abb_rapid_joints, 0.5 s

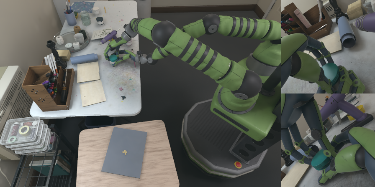R joints -41 90 -9 57 30 -37 46, 772 376 755, 45 83 -33, 89 -44 10, 47, tips 13 20 148, 24 80 146, 7 83 147. L joints 15 57 27 77 79 -79 -61, 785 360 779, 9 21 -97, -33 -91 -23, 48, tips 3 -13 147, 26 -75 144, 6 -78 145. Torso joints 348. Camera 44 892 1569, 42 -44 -80, -73 -68 -1
T_ROB_R: MoveAbsJ [-40.7,89.9,-8.6,56.5,29.6,-37.1,45.6], vmax, fine, tool0;
T_ROB_R: g_MoveTo 46.6;
T_ROB_R: Set_thumb [13.4,19.9,148.0];
T_ROB_R: Set_index [24.3,80.0,146.0];
T_ROB_R: Set_middle [7.2,83.1,146.5];
T_ROB_L: MoveAbsJ [14.6,57.3,27.1,76.5,79.2,-79.4,-60.8], vmax, fine, tool0;
T_ROB_L: g_MoveTo 48.2;
T_ROB_L: Set_thumb [3.3,-13.0,146.9];
T_ROB_L: Set_index [25.9,-74.7,144.0];
T_ROB_L: Set_middle [5.9,-77.7,144.9];
Set_torso [348.4];

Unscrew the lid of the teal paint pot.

T_ROB_R: MoveAbsJ [-40.8,89.8,-8.6,56.9,30.2,-37.5,45.5], vmax, fine, tool0;
T_ROB_R: g_MoveTo 31.3;
T_ROB_R: Set_thumb [20.6,67.8,140.0];
T_ROB_R: Set_index [19.0,37.1,129.1];
T_ROB_R: Set_middle [5.8,56.0,138.1];
T_ROB_L: MoveAbsJ [8.8,68.5,25.6,52.4,89.5,-96.7,-56.4], vmax, fine, tool0;
T_ROB_L: g_MoveTo 30.9;
T_ROB_L: Set_thumb [23.8,-67.6,140.7];
T_ROB_L: Set_index [19.5,-37.5,129.0];
T_ROB_L: Set_middle [5.3,-50.2,134.9];
